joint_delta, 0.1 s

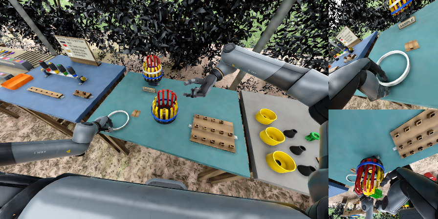R joints 74 57 -70 81 147 -84 119, 546 -57 249, -27 96 0, -40 -11 -91, 24, tips 17 18 124, 26 74 125, 6 44 75, -13 40 66. L joints -2 98 -55 127 -7 -42 119, 407 378 14, 6 -2 -100, -93 -36 -5, 8, tips 16 -29 123, 25 -63 125, 6 -44 75, -13 -40 67. Torso joints 682. Base. Camera 124 8 622, 61 7 -79, 11 -99 0

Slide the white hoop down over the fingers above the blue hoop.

R500500500500500500500501t500500500i500500500m500500500r500500500 L499487498490494499497501t500500500i500500500m500500500r500500500 B500500500
